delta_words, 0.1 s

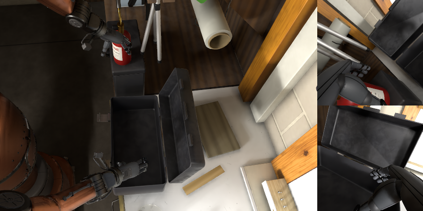R -31 1038 357, 4 82 57, 99 -12 10, 81, tips 13 -10 103, 18 89 104, 3 90 105, -11 90 102. L -105 839 714, 0 100 0, -99 0 -17, 81, tips 13 10 103, 18 -89 104, 3 -89 105, -11 -90 102. Camera 2113, 6 86 50, 100 -7 0

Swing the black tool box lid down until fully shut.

R left 17 down 7 near 3 tipaway 0t500500500 L right 0
